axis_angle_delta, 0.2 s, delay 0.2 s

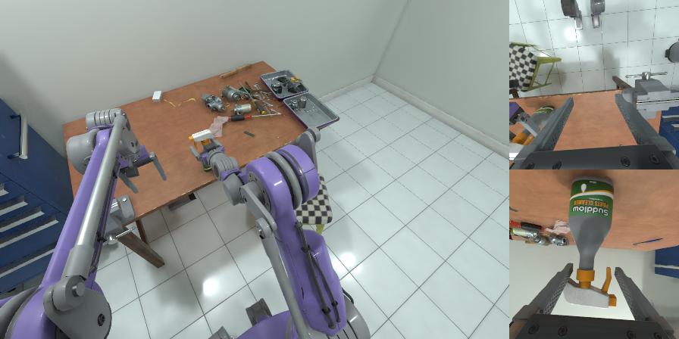R 667 -198 166, 94 0 -34, 0 100 1, 80. L 528 32 241, 0 0 -100, 0 100 0, 80. Camera 22 -40 816, 51 -33 -79, -54 -84 0

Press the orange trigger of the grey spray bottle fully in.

right position: 1.4 -0.1 -0.4
left position: 0.0 0.0 0.0
